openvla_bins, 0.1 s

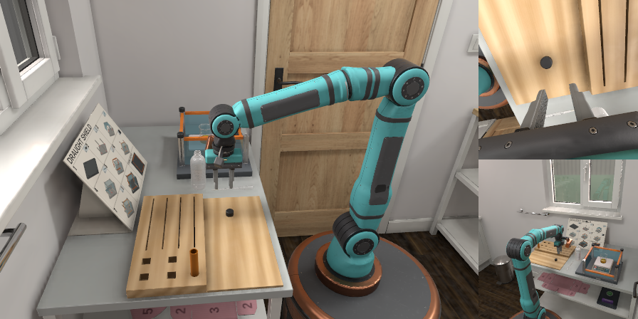R -51 81 1190, -2 86 50, -99 4 -11, 36. Base. Camera 1572, 2 -87 -50

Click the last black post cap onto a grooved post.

131 138 127 128 128 128 84 128 128 128
